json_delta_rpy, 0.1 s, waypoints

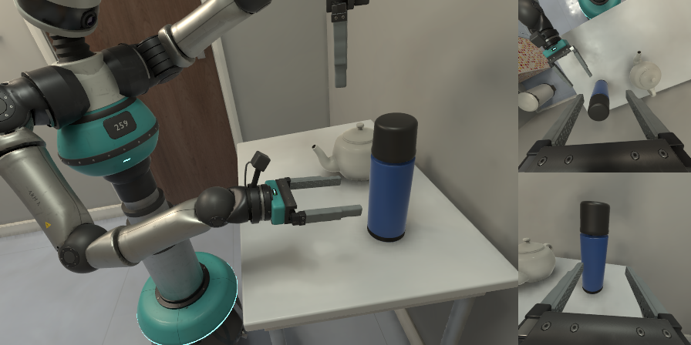R 543 148 154, 64 75 -17, 76 -64 0, 80. L 495 235 347, 0 0 -100, -45 89 0, 80. Camera 752 -246 512, -61 58 -55, 75 64 -16

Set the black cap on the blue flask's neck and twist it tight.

{"done": true}
